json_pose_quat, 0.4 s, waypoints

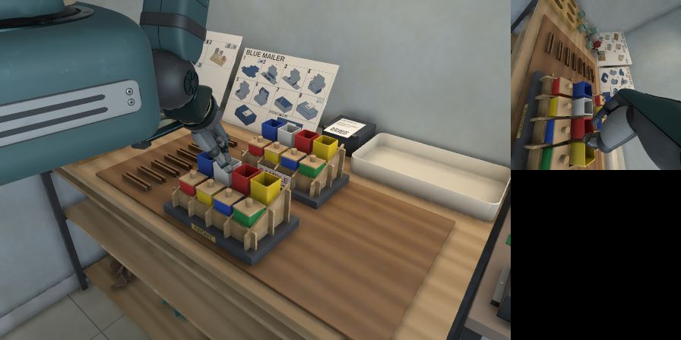R 366 142 173, 35 -22 -91, 59 81 3, 10, tips 15 29 124, 15 65 125, 7 44 73. Base. Camera 19 -326 498, 57 64 -51, 75 -67 0
{"arm": {"position": [0.366, 0.142, 0.173], "rotation": [0.207, 0.306, 0.928, -0.050], "gripper": 0.010, "thumb": [0.015, 0.029, 0.124], "index": [0.015, 0.065, 0.125], "middle": [0.007, 0.044, 0.073]}, "base": [0.000, 0.000, 0.000]}

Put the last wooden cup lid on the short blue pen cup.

{"arm": {"position": [0.370, 0.143, 0.179], "gripper": 0.023, "thumb": [0.015, 0.017, 0.124], "index": [0.015, 0.077, 0.125], "middle": [0.006, 0.044, 0.074]}}
